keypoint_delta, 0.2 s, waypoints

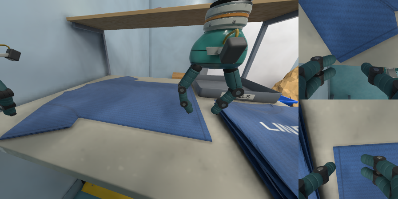R 124 115 203, 0 100 0, -96 0 26, 40, tips 0 -29 146, 12 28 146, -12 28 146. L -362 124 209, 0 100 0, 97 0 -25, 40, tips 0 29 145, 12 -28 146, -12 -28 146. Base. Head 14 26. Camera 207, 0 43 90, 100 0 0

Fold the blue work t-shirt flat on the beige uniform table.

R500518500496501502504501499t500500500i500500500m500500500 L499516501505499500496499502t500500500i500500500m500500500 B500500500 E499500
